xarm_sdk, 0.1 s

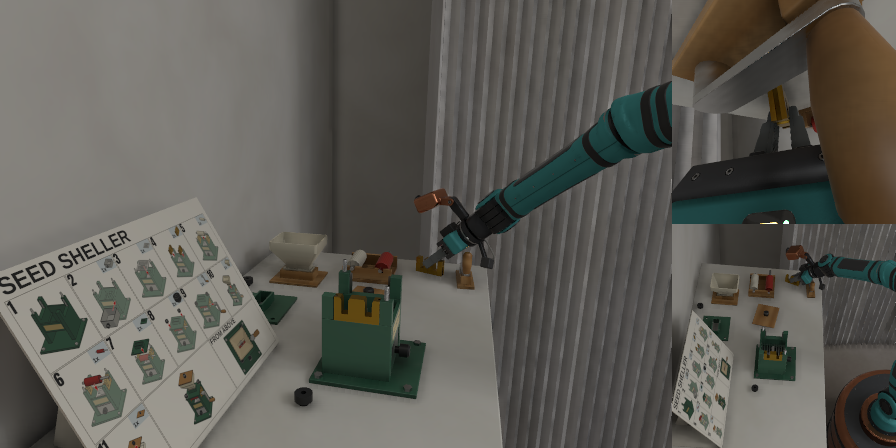R 371 -653 31, 56 -45 -69, 62 78 0, 15. Camera 659 550 446, -4 -97 -25, -100 4 1
arm.set_servo_cartesian([370.8, -652.6, 30.8, -179.9, 46.2, 141.5])
arm.set_gripper_position(119)

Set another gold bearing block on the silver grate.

arm.set_servo_cartesian([370.6, -652.6, 34.5, -179.9, 46.2, 141.4])
arm.set_gripper_position(0)
